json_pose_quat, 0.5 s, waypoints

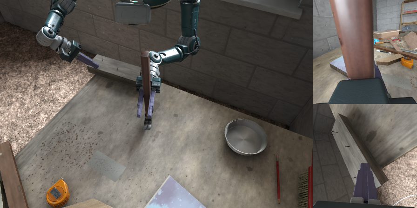R 292 -100 56, -39 58 -71, 53 -49 -69, 0. L 502 271 173, 92 38 -10, 38 -93 -1, 21. Camera 902 518 793, -56 -29 -77, -46 89 1
{"right": {"position": [0.292, -0.100, 0.056], "rotation": [0.370, -0.861, -0.340, 0.078], "gripper": 0.000}, "left": {"position": [0.502, 0.271, 0.173], "rotation": [0.132, -0.727, -0.141, -0.659], "gripper": 0.021}}

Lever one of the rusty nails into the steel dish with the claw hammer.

{"right": {"position": [0.293, -0.102, 0.046], "rotation": [0.359, -0.866, -0.340, 0.074]}, "left": {"position": [0.490, 0.254, 0.227], "rotation": [0.071, -0.752, -0.078, -0.651], "gripper": 0.000}}
